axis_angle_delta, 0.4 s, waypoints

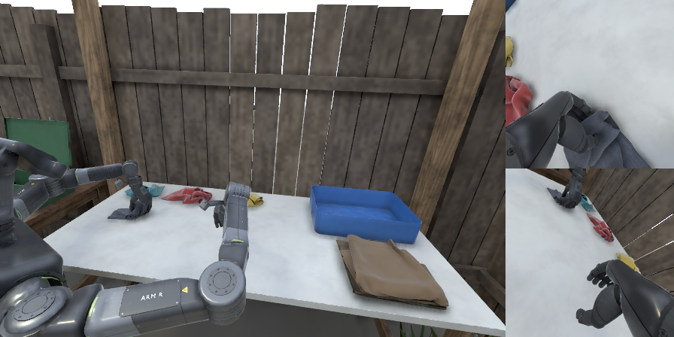R 594 -217 113, 0 0 -100, 51 86 0, 58, tips 15 10 124, 21 83 125, 4 83 125, -13 83 122, -28 86 109. L 564 293 24, -19 39 -90, -40 81 43, 26, tips 15 -23 125, 21 -64 126, 4 -63 126, -13 -65 122, -28 -63 109. Base. Camera 18 -696 641, 80 49 -35, 53 -84 4

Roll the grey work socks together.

right position: 0.0 0.1 0.0; rotation: -0.05 -0.05 -1.00 0.8; gripper: 5.8; thumb: 0.0 0.0 0.0; index: 0.0 0.0 0.0; middle: 0.0 0.0 0.0; ring: 0.0 -0.1 0.0; little: 0.0 0.0 0.0
left position: -0.1 0.4 -0.3; rotation: 0.80 0.60 0.00 0.8; gripper: 0.2; thumb: 0.0 -1.0 -0.1; index: 0.0 1.0 -0.1; middle: 0.0 1.0 -0.1; ring: 0.0 0.8 0.0; little: 0.0 0.8 0.0
base: 0.0 0.0 0.0
